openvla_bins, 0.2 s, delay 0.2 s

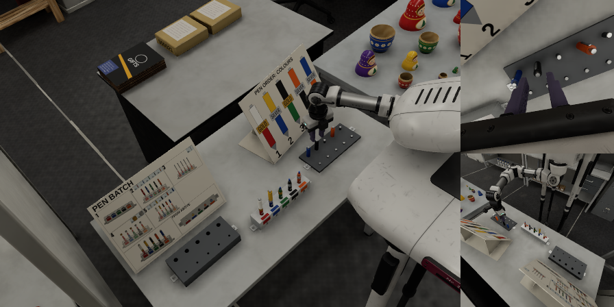R 338 -68 1658, 13 63 77, 87 -44 22, 30. Base. Camera 1362, -13 -63 -77

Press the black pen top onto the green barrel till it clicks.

130 134 136 128 128 128 70 128 128 128
